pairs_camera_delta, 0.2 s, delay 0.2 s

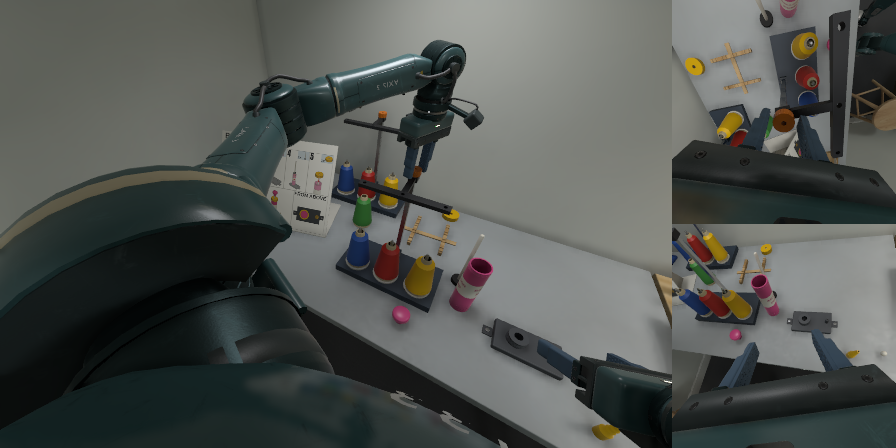R 331 180 348, 15 5 99, 98 15 -16, 74. L 182 -125 588, 0 74 67, -81 39 -44, 39. Base. Head 54 42. Camera 624, 0 -74 -67

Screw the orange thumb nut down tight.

R: position x=+0 y=+0 z=+0 | L: position x=+0 y=+0 z=+0 rotation rx=+0.0 ry=-38.3 rz=-34.7 | head pan=-0.1 tilt=+0.0
